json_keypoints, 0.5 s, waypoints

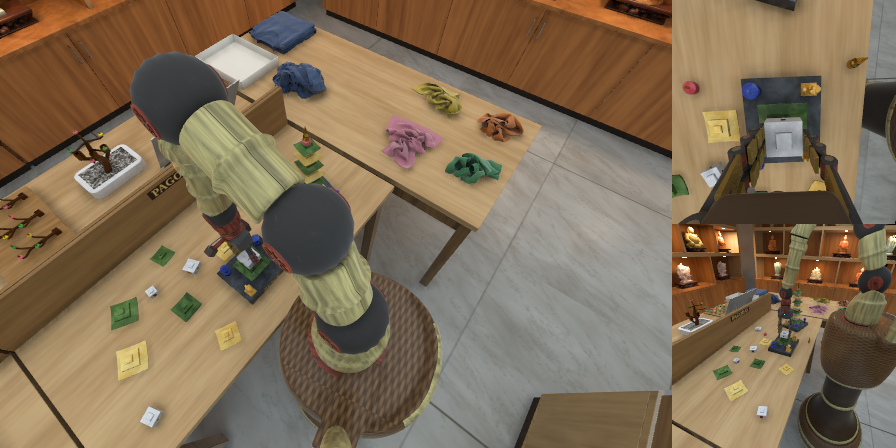R 443 -118 897, -2 0 -100, -98 20 2, 54. Base. Camera 6 129 1829, 21 -45 -87, -90 -43 0
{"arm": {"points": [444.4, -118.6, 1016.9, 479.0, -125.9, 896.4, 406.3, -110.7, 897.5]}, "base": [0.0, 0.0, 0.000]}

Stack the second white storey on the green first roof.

{"arm": {"points": [444.4, -118.7, 1012.9, 474.4, -125.0, 892.5, 411.2, -111.9, 893.4]}, "base": [0.1, 0.1, 0.000]}
